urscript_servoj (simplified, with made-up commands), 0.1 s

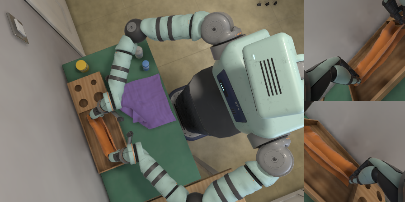R joints 64 42 -66 86 59 -75 86, 593 -143 63, 0 0 -100, 100 -1 0, 0, tips 10 37 105, 14 43 105, 5 37 54. L joints 75 33 -79 83 61 -76 99, 580 54 62, 0 0 -100, -100 1 0, 0, tips 12 -33 106, 14 -43 105, 5 -37 53. Torso joints 281. Base. Camera 386 -3 1165, -4 -10 -99, -93 36 0
right: servoj([1.1111, 0.7348, -1.1451, 1.5010, 1.0241, -1.3137, 1.5010])
right: rq_move(255)
right: set_thumb([0.010, 0.037, 0.105])
right: set_index([0.014, 0.043, 0.105])
right: set_middle([0.005, 0.037, 0.054])
left: servoj([1.3055, 0.5700, -1.3836, 1.4422, 1.0670, -1.3325, 1.7356])
left: rq_move(255)
left: set_thumb([0.012, -0.033, 0.106])
left: set_index([0.014, -0.043, 0.105])
left: set_middle([0.005, -0.037, 0.053])
set_torso([0.281])
set_base([0.000, 0.000, 0.0000])

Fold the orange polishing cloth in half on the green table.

right: servoj([1.1154, 0.7351, -1.1423, 1.4998, 1.0300, -1.3186, 1.4990])
right: rq_move(254)
right: set_thumb([0.014, 0.052, 0.100])
right: set_index([0.017, 0.029, 0.099])
right: set_middle([0.005, 0.038, 0.053])
left: servoj([1.3090, 0.5714, -1.3810, 1.4414, 1.0725, -1.3349, 1.7314])
left: set_thumb([0.014, -0.050, 0.100])
left: set_index([0.017, -0.029, 0.099])
left: set_middle([0.005, -0.038, 0.052])
set_base([0.000, 0.000, -0.0002])
